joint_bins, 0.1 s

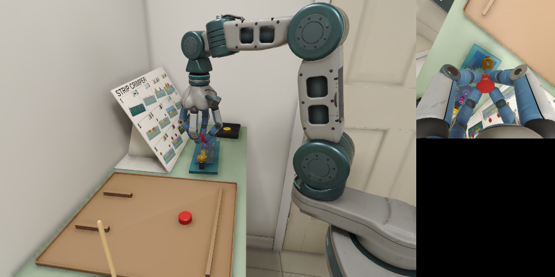R joints 23 0 6 99 -1 76 -16, 533 -200 921, 0 1 -100, 100 -9 0, 25, tips 0 -22 156, 22 0 156, 0 22 156, -22 0 156. Torso joints 449. Base. Camera 377 440 1232, 18 -88 -44, -98 -20 0

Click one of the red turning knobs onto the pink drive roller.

140 123 138 114 127 132 84 17 128 128 128 128 128 128 128 128 128 128 128 128 128 128 128 128
